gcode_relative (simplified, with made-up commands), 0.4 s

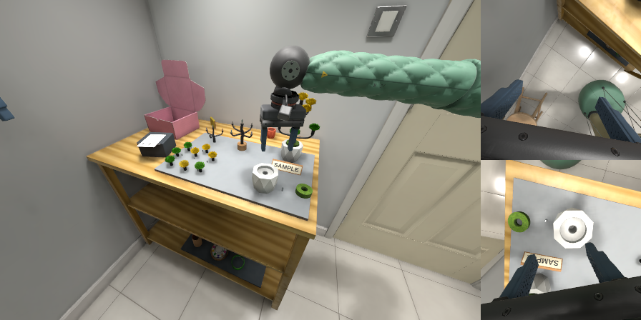R 578 -101 170, 1 0 -100, -6 100 0, 72. L 519 632 284, 0 0 -100, 0 -100 0, 110. Base. Head 1 35. Camera 146 4 421, 82 1 -57, 1 -100 0

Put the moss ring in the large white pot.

T1 G91 G1 X-26.1 Y-70.1 Z-54.7 A0.2 B0.0 C1.5 S72.0
T2 G91 G1 X0.1 Y0.1 Z-0.1
